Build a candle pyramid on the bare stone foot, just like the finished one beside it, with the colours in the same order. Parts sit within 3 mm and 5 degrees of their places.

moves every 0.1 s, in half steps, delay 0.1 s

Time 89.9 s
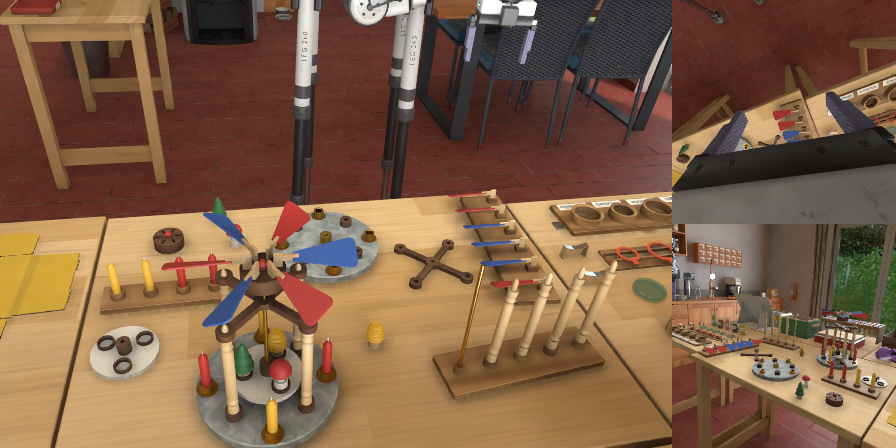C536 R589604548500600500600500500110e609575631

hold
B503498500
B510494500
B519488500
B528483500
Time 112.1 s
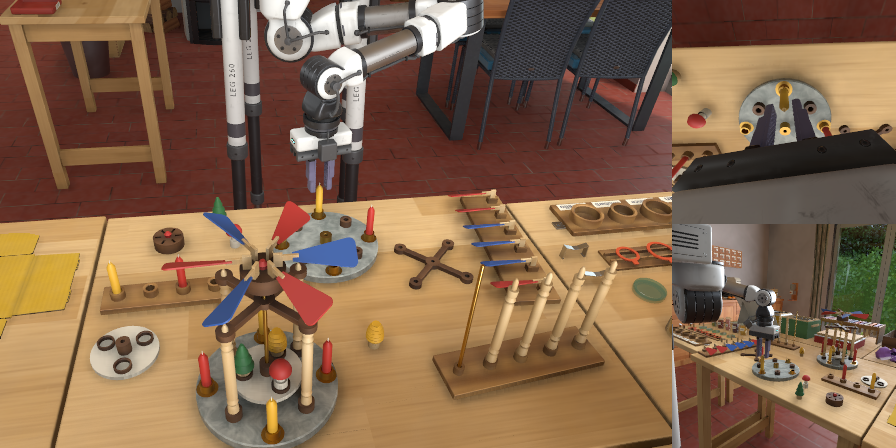C536 R495650488500600500592500538024e565575545

R469470477500500500504
R447478460
R429486448
R419492440
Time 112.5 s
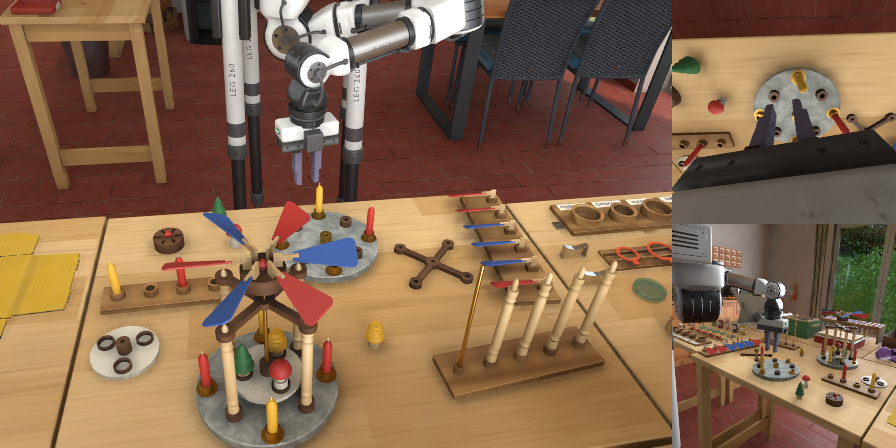C536 R485645480500600500592500538028e560572529

R416496437
R416498437
R417500439
R417502439
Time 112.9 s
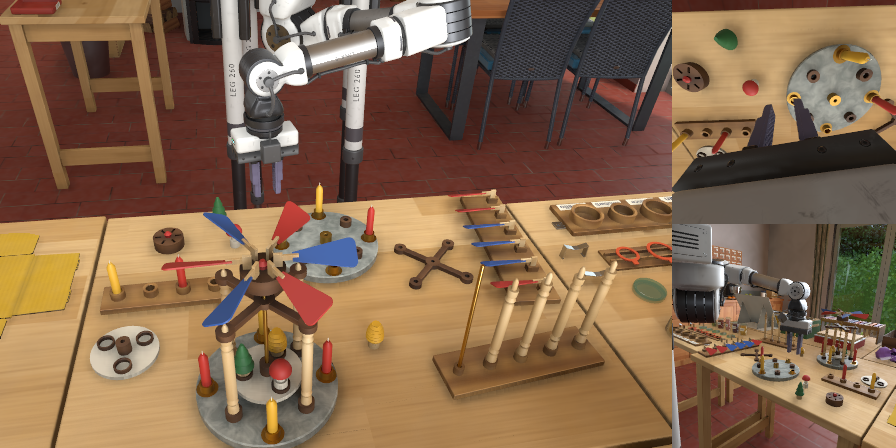C536 R467644467500600501592499538028e548571505

R416502437
R417502436
R418502438
R417502439
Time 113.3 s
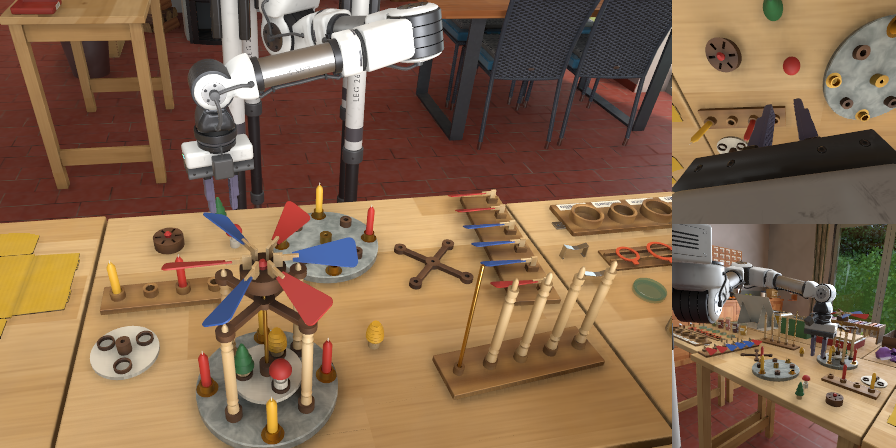C536 R448645453501600501592499538028e531573487

R417502439
R416502437
R416502437
R418504438
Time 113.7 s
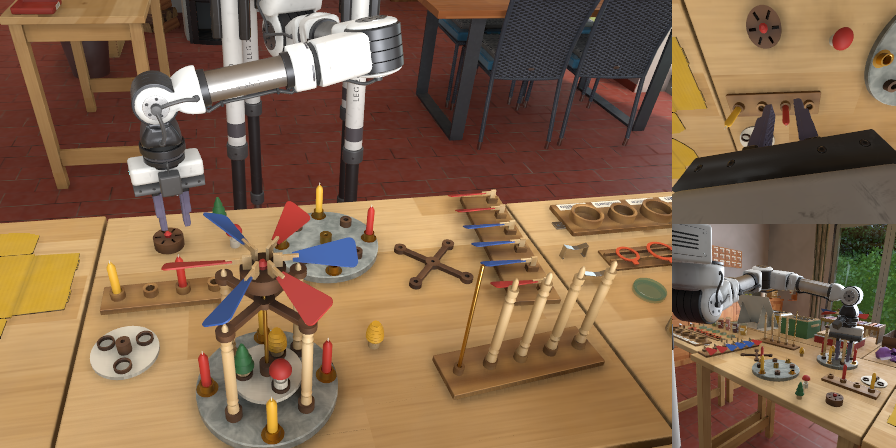C536 R430645440501600501592499539028e512575476

R418504438
R426506443
R439508451499500503500
R458512467
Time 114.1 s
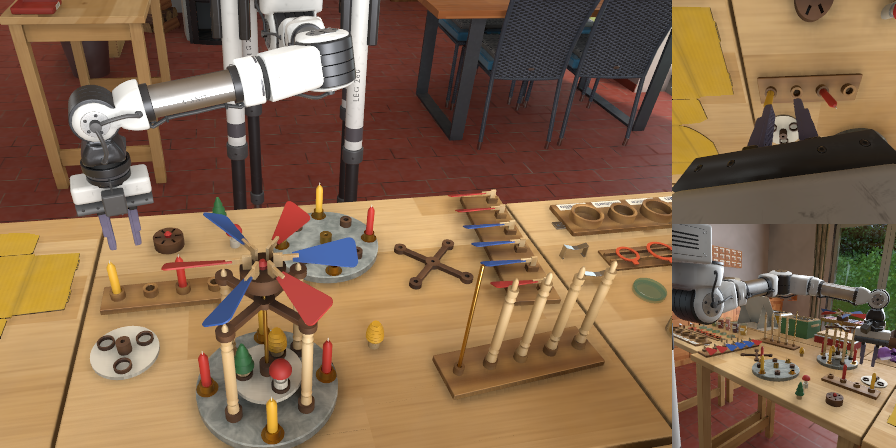C536 R414647428501600501592499539028e494579469

R477516482
R492510491
hold
R502500499
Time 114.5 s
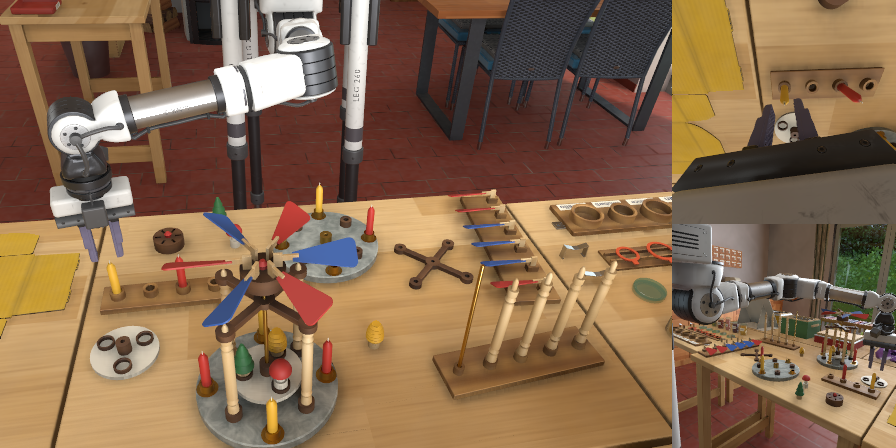C536 R411649425500600501592500539028e490581468

hold
R500502500
R500514500
R500526500
R500534500
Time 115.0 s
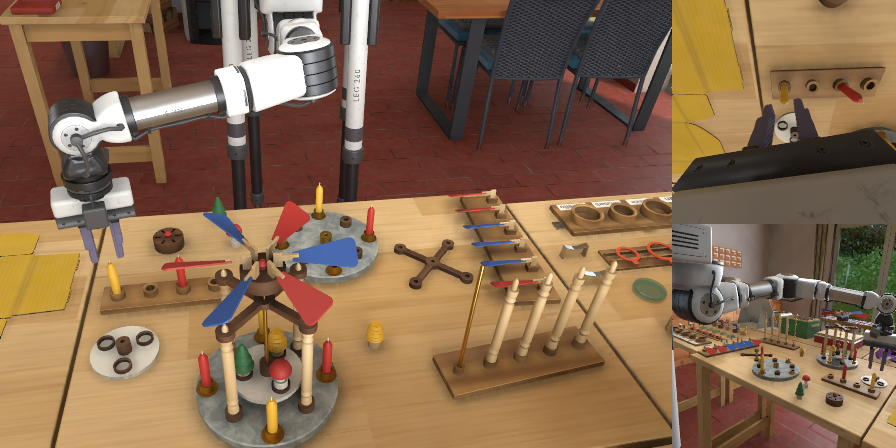C536 R411651425500600500592500539028e490583468

R500536500499500498500
R500532500
R500526500
R502518499
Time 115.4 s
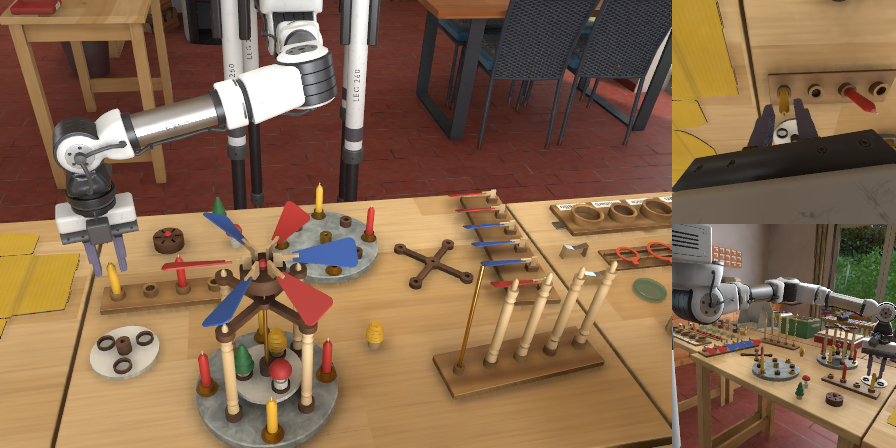C536 R411658425501600500592499538028e490586468

R500510500500500500481
R500506500
R500504500
R500502500
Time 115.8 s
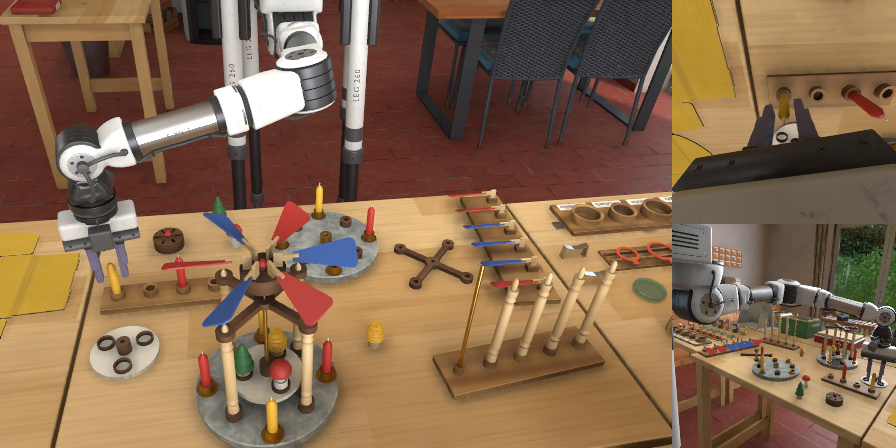C536 R411660425501600500592499538027e490587467

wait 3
R500500500500500500495
R500500500500500500504
hold
hold
R500482500
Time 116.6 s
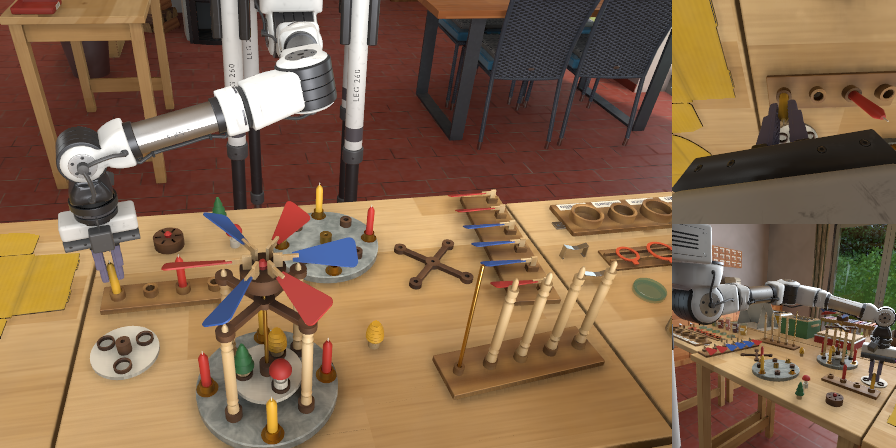C536 R411661425501600500592499538012e490587467

R502466503
R515464512
R530472526
R553480542
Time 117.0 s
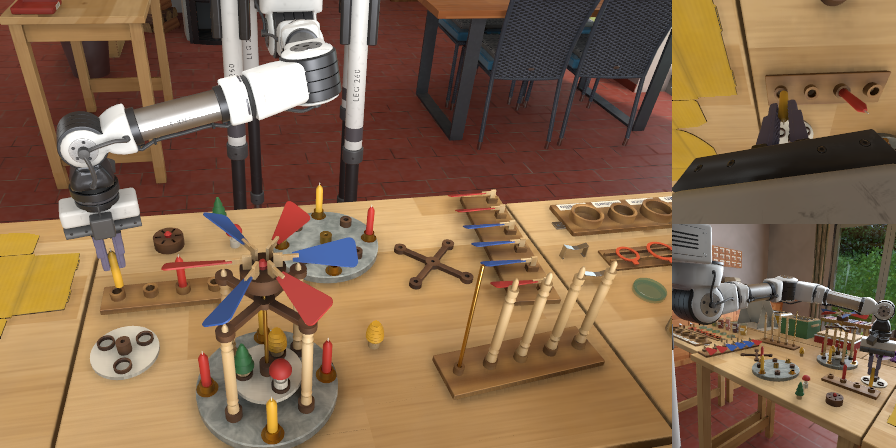C536 R414654428501600500592499539012e494582469

R572486554
R586490554
R595494546
R601496533
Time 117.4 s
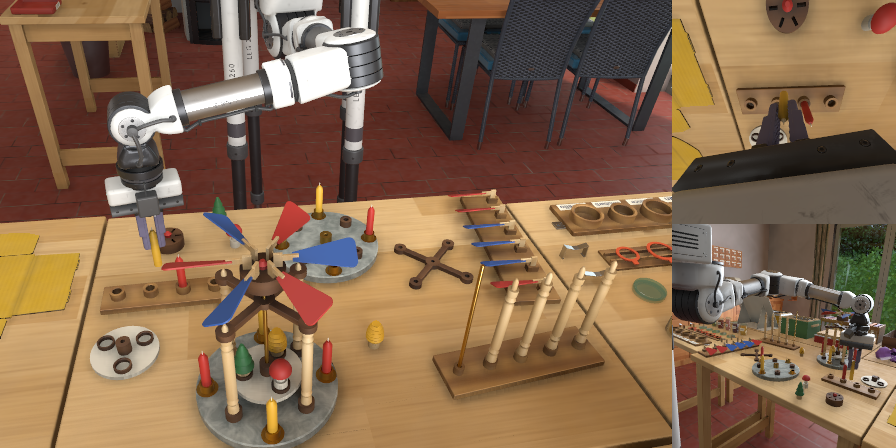C536 R432651439500600499592500539012e514578476

R605496524
R606498518
R607498513
R607500508
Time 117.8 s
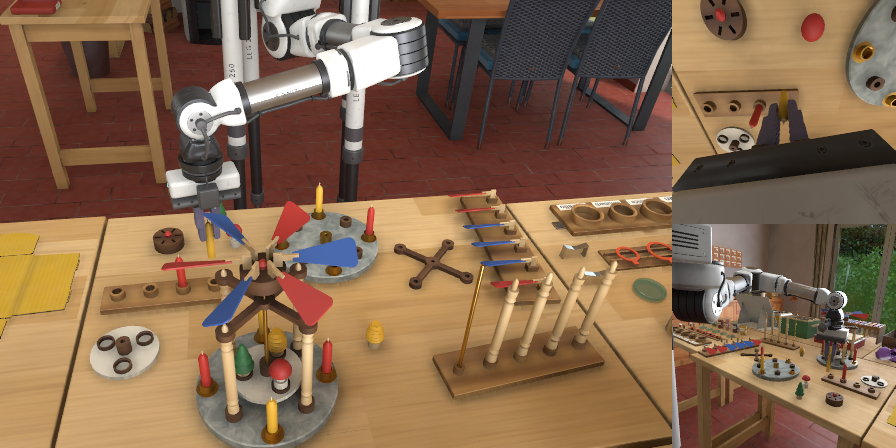C536 R455650443500600500592500539012e533576488

R608500506
R606500504
R606500504
R606502504
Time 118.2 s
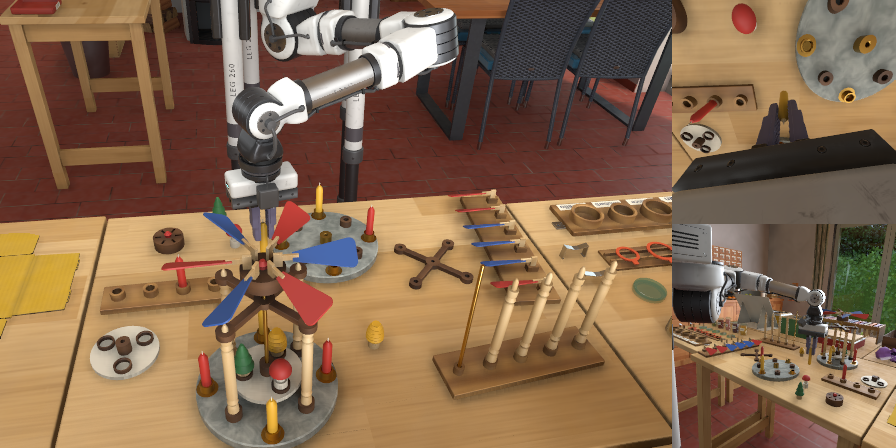C536 R478650444500600500592500538012e547576502

R606504504500500500500
R599504504
R585506503
R560510502
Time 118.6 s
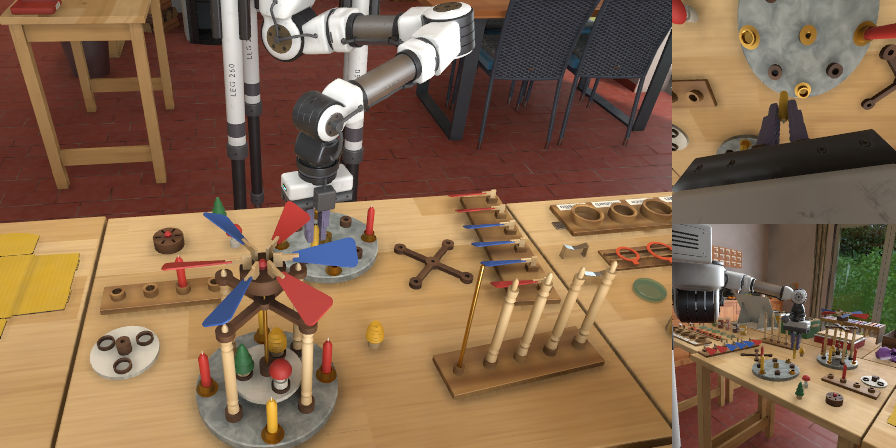C536 R499651445499600500592501538012e556578515

R536514501
R516510499
hold
hold
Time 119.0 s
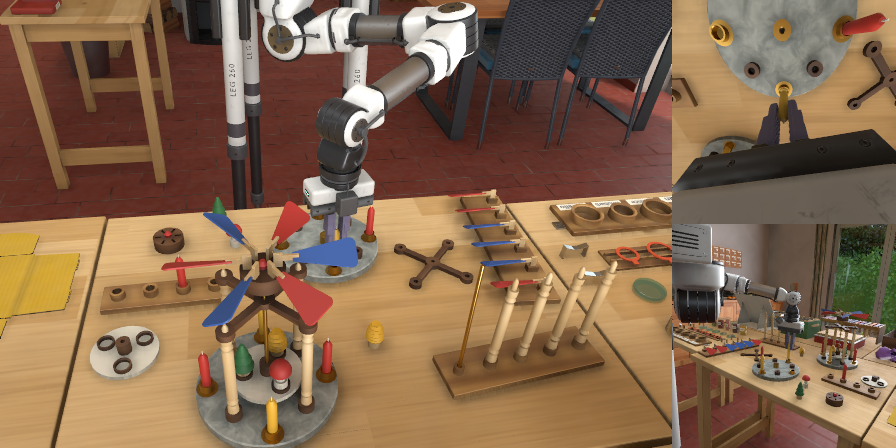C536 R504653445500600500592500538012e557579517

hold
R500502500
R500504500
R500508500
R500510500
R500510500
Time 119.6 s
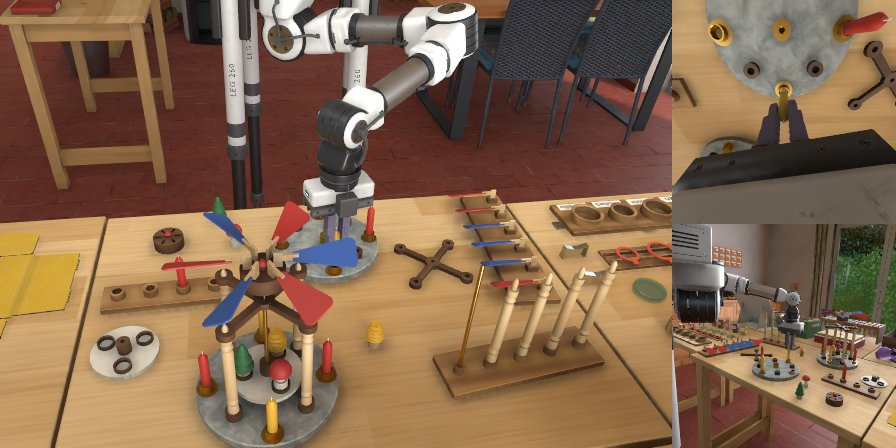C536 R504655445500600500592500538012e557579517

R500512500
R500512500
R500512500
R500512500
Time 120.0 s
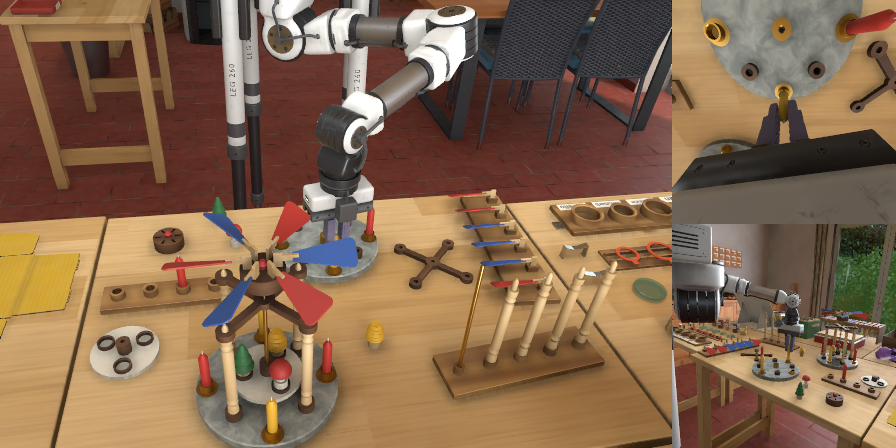C536 R504657445500600500592500538012e557581517

R500512500
R500508500
hold
hold
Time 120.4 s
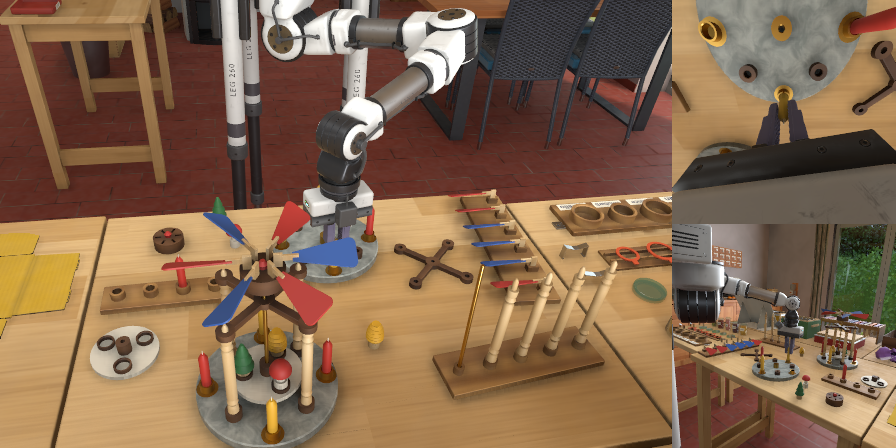C536 R504659445500600500592500538012e557581517

R500502500500500500511
hold
hold
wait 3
R500490500
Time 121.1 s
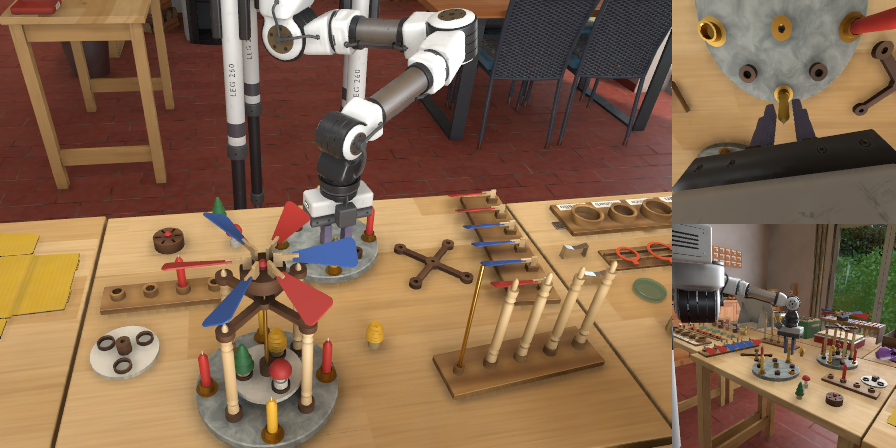C536 R504659445500600500592500538023e557581516

R500474500
R500462500
R500456500
R492458498
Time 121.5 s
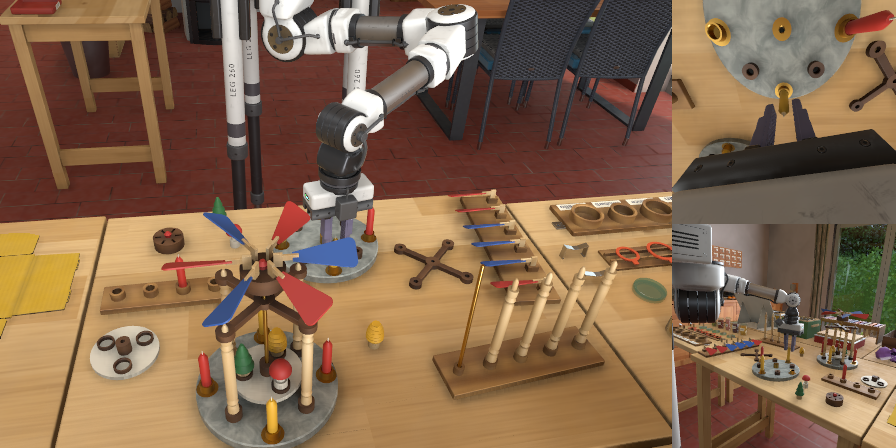C536 R504653445500600500592500538023e557578517

R481464496
R459472491500500500504
R431480484
R412488480
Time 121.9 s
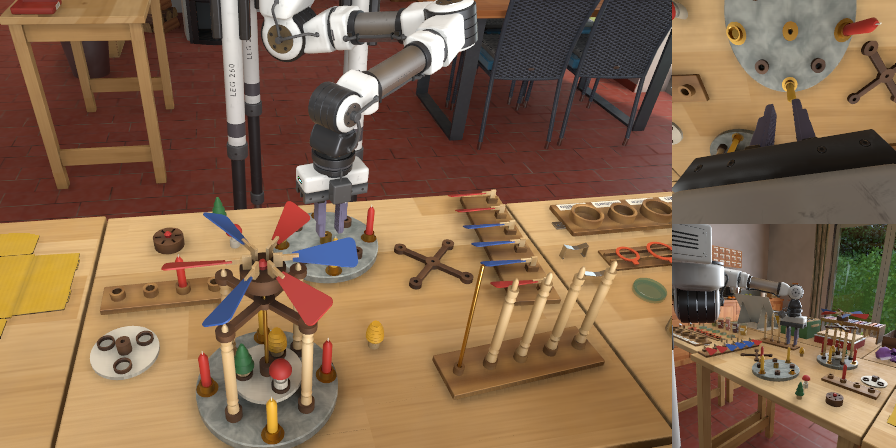C536 R497646443500600500592500539023e553574512

R403494478
R402498479
R402502479
R402504479
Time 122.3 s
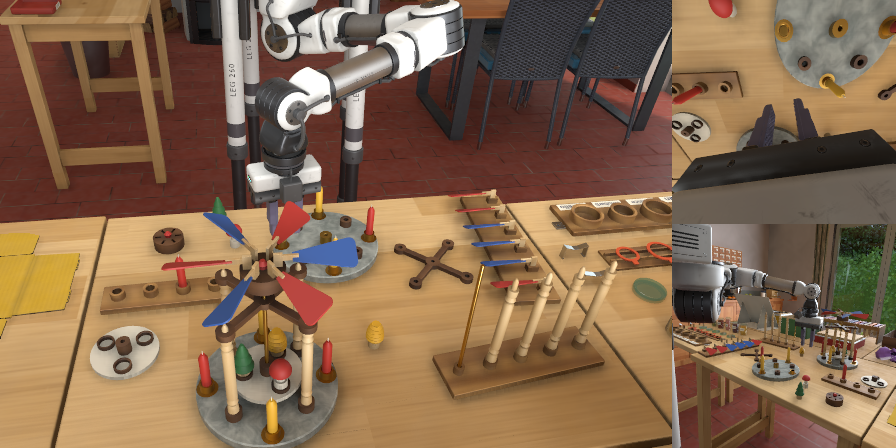C536 R477645439500600500592500539027e542574497

R401504477
R400504480
R402504479501500502500
R409506479
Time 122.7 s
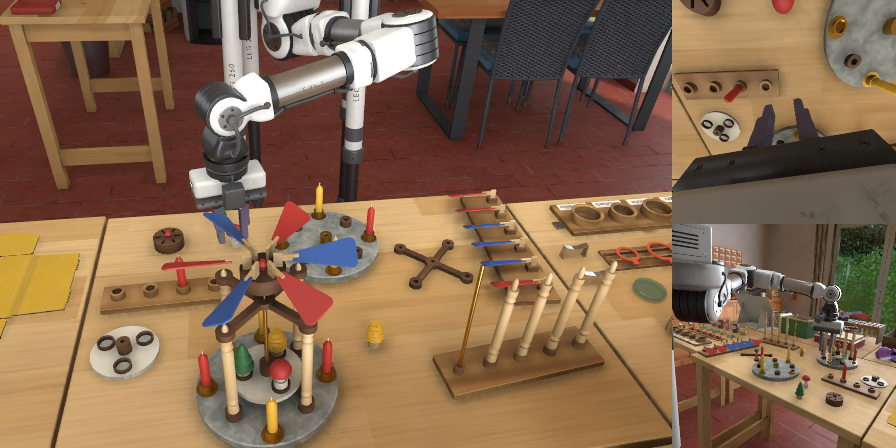C536 R455646434500600500592500539027e527575484

R417508481
R438510487
R462514493
R482512495
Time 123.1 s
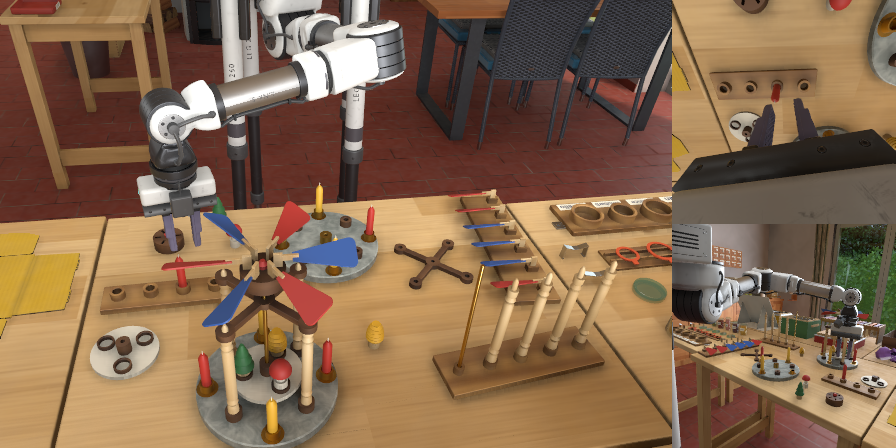C536 R439648431500600501592500539027e516577477

R493506497
hold
hold
R500514500
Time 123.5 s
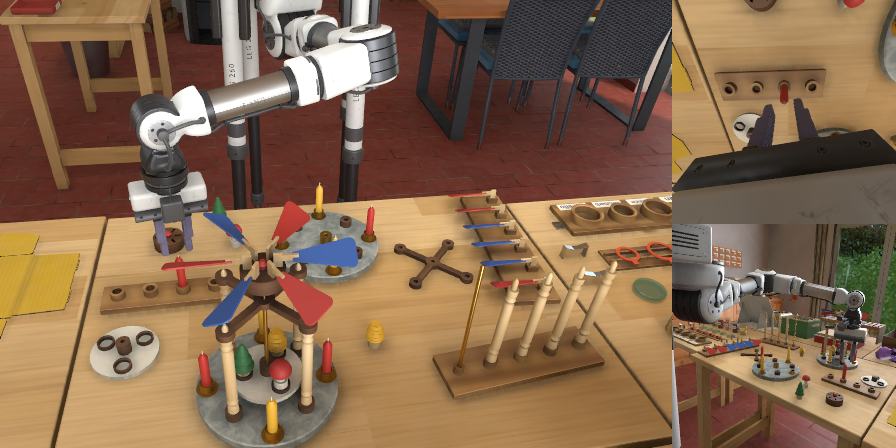C536 R438649431500600501592500539027e515578476

R500528500
R500534500
R500534500
R500532500
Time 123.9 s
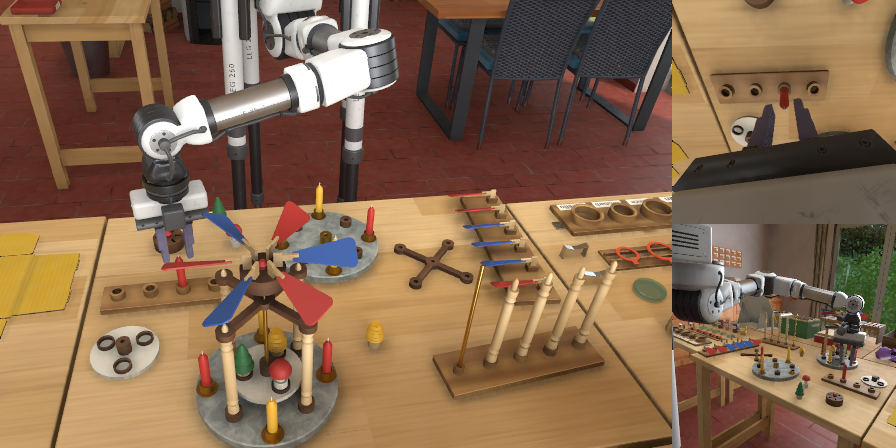C536 R438655431500600501592500539027e515581476

R500526500
R500518500
R500512500500500500481
R500506500
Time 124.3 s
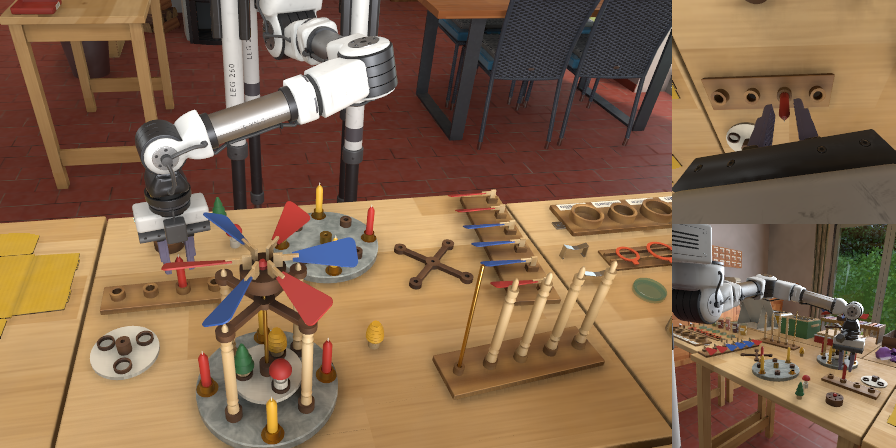C536 R437660431500600501592500538027e515583475

R500504500
hold
hold
hold
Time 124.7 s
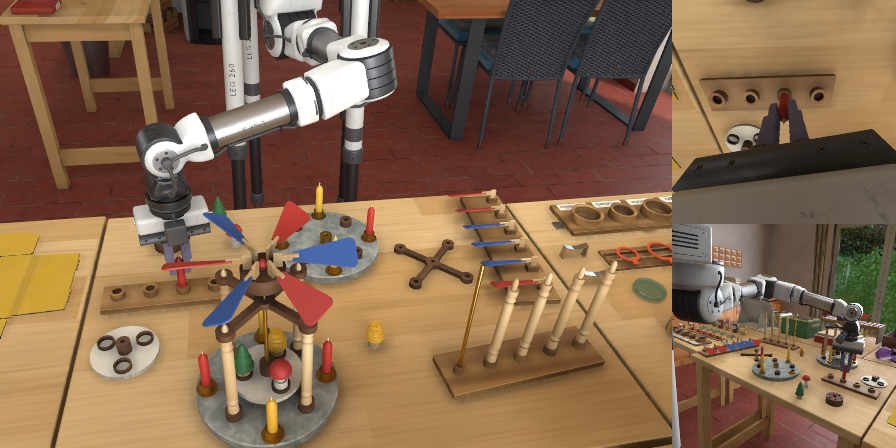C536 R437660431500600500592500538012e515584475

R500502500500500500495
R500502500500500500504
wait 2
R500482500
R503466501
R514460510
R529464524
